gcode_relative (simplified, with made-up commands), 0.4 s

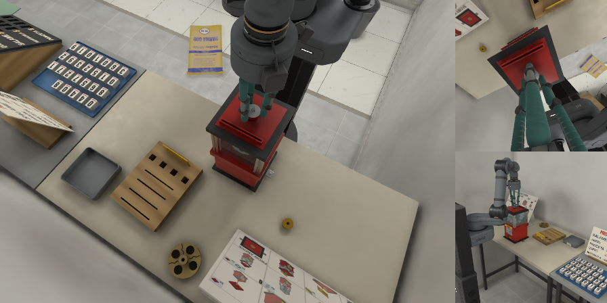R 463 81 301, 1 0 -100, 26 -97 0, 34. Base. Camera 755 191 754, -35 -21 -91, -50 86 -1

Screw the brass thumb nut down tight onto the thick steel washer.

G91 G1 X-0.2 Y0.0 Z1.8 A0.0 B0.0 C0.0 S45.9
